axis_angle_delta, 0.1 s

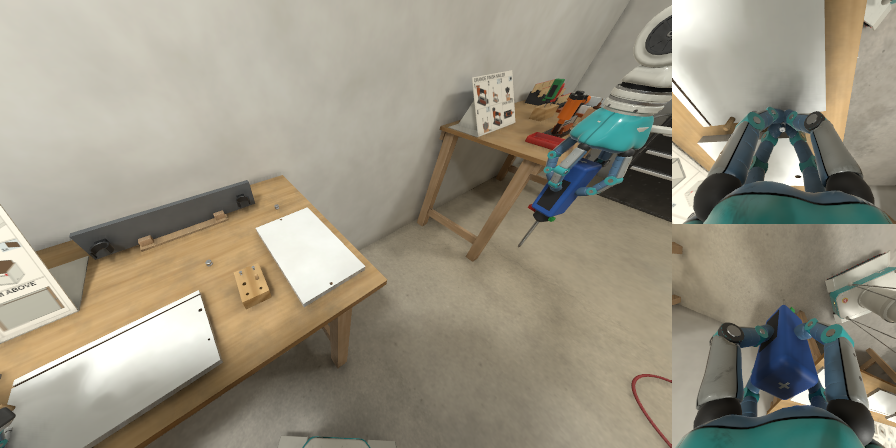R 536 -417 257, 1 0 -100, -33 94 0, 34, tips 0 -23 121, 23 0 121, 0 25 122, -24 0 122. L 151 479 42, 4 10 -99, -34 -94 -11, 1, tips 0 7 123, 7 0 124, 0 -8 123, -7 0 123. Base. Head 2 42. Camera 160 3 481, 74 3 -67, 3 -100 0

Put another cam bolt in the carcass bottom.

right position: 0.0 0.0 0.1; gripper: 2.0; thumb: 0.0 3.8 -2.9; index: -4.7 -0.1 -5.2; middle: 0.2 -4.9 -4.7; ring: 4.8 -0.1 -4.6
left position: -0.1 0.1 -0.2; rotation: 0.00 0.04 -1.00 13.5; gripper: 0.0; thumb: 0.0 -0.7 -0.4; index: -1.3 0.0 -0.7; middle: 0.0 1.3 -0.7; ring: 1.2 0.0 -0.6
base: 0.0 0.0 0.0
